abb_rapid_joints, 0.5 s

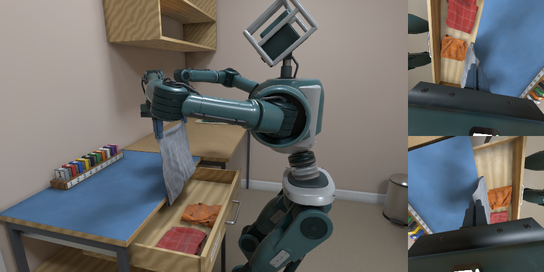R joints 108 35 -96 93 105 -94 -31, 477 -144 1052, -1 1 -100, -100 1 1, 2. L joints 104 34 -89 93 102 -97 -30, 474 134 1053, -1 -1 -100, 100 0 -1, 2. Torso joints 380. Base. Camera 56 956 1303, 27 -92 -27, -96 -28 -2
T_ROB_R: MoveAbsJ [107.9,34.7,-95.5,93.0,105.4,-93.9,-31.0], vmax, fine, tool0;
T_ROB_R: g_MoveTo 2.5;
T_ROB_L: MoveAbsJ [103.7,33.7,-89.5,93.2,102.4,-97.1,-29.7], vmax, fine, tool0;
T_ROB_L: g_MoveTo 2.4;
Set_torso [379.7];
Set_base [0.0,0.0,0.0];

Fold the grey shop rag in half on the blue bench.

T_ROB_R: MoveAbsJ [103.8,29.6,-96.8,80.5,98.4,-89.2,-38.9], vmax, fine, tool0;
T_ROB_R: g_MoveTo 0.0;
T_ROB_L: MoveAbsJ [101.4,28.7,-92.7,81.1,96.0,-91.0,-37.7], vmax, fine, tool0;
T_ROB_L: g_MoveTo 0.3;
Set_base [0.0,0.1,0.0];
